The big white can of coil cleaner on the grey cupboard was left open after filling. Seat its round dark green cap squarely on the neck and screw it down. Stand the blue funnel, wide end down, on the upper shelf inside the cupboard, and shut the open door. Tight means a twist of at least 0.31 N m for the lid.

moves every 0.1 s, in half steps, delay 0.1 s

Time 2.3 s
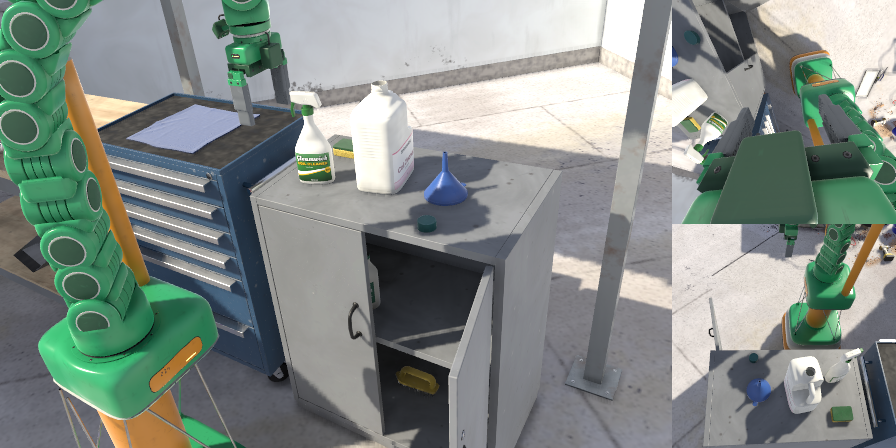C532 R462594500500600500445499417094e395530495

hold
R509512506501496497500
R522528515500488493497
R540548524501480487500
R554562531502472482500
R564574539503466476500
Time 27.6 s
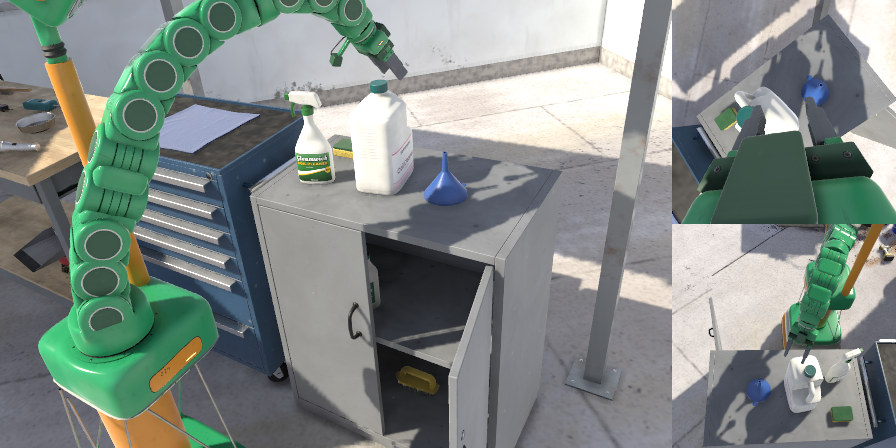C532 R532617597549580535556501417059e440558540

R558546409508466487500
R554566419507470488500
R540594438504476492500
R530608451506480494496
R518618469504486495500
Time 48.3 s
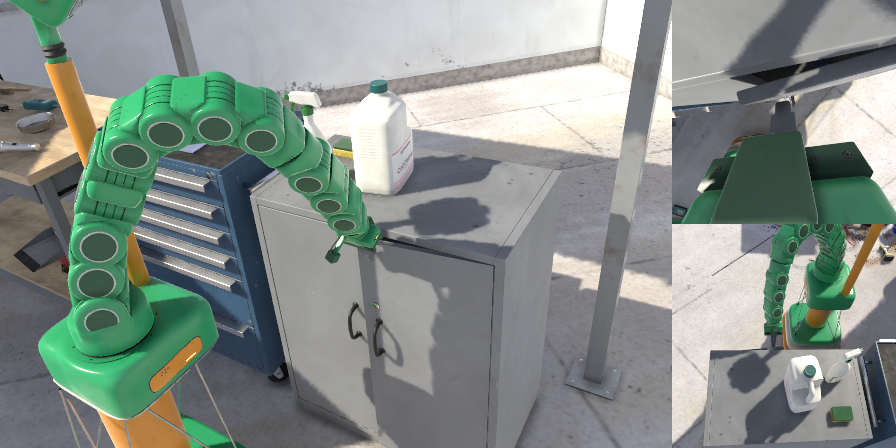C532 R503711547521589541584505446000e460595496

R510498527498502494500
R510498519
R508498512501500497500
hold
hold
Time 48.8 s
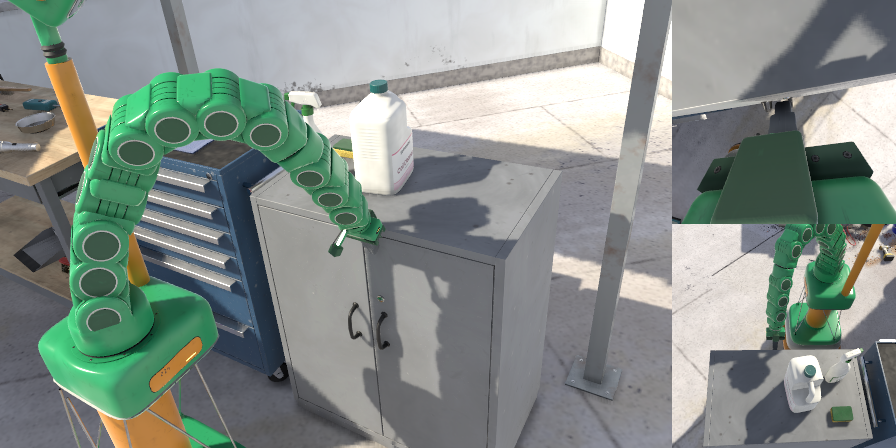C532 R505711552524588540584502445000e460595501

hold
R491488487500500500513
R481474472499500498536
R472458458
R468452452500500500540
R468448447500500500526
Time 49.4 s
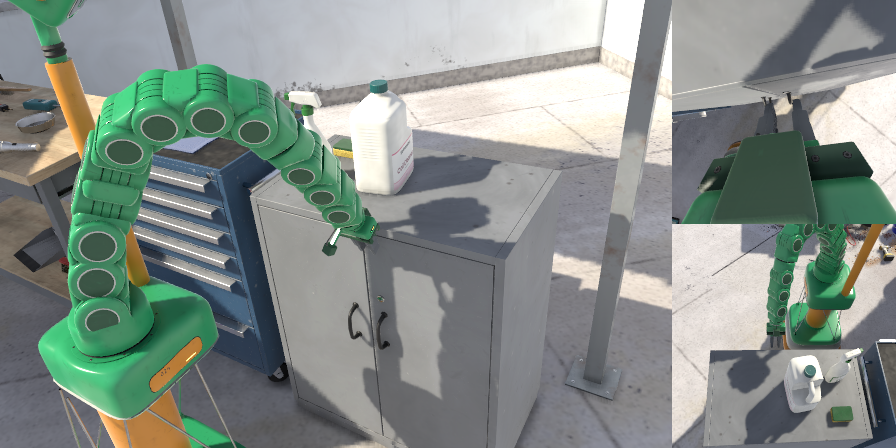C532 R501704545525588540584501445039e453588493

R469448449497500499524
R472460458
R480472470
R489484483
hold
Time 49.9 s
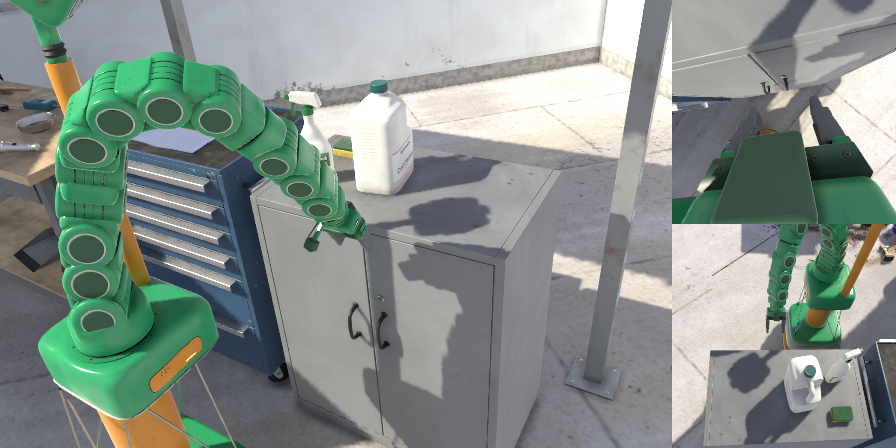C532 R494694535526588539584500445071e443579485

R500500500500500500500
hold
hold
hold
hold
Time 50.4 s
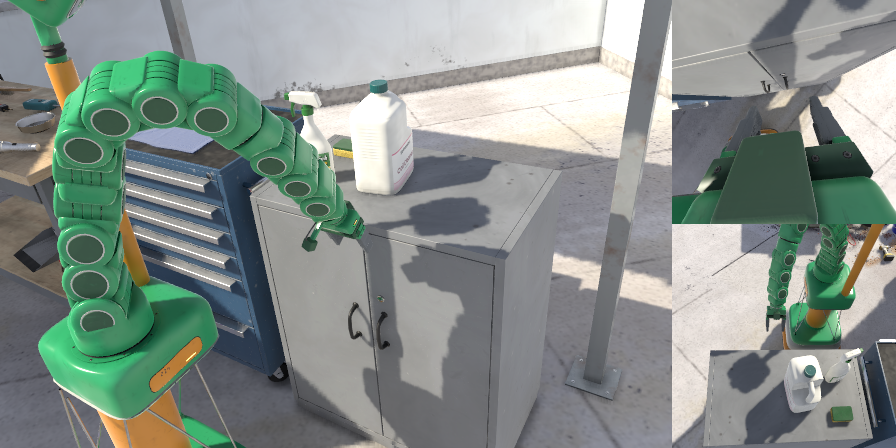C532 R494694534526588539584500445071e443579485

hold
hold
hold
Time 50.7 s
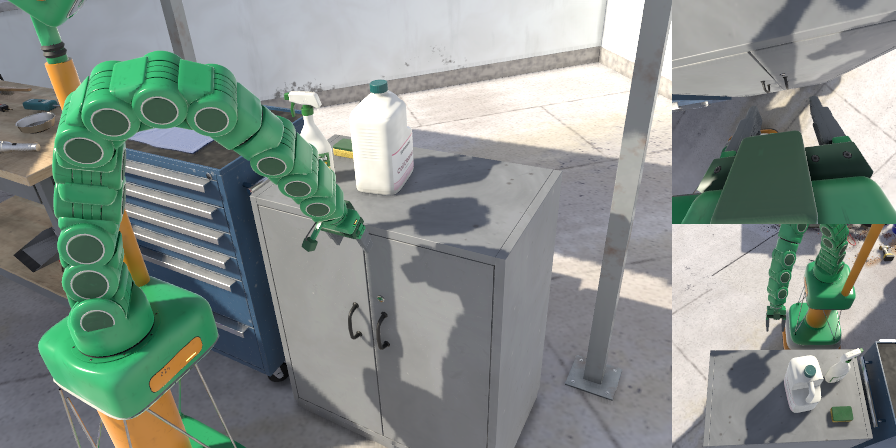C532 R494694534526588539584500445071e443579485

hold
hold
hold
hold
hold
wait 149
done
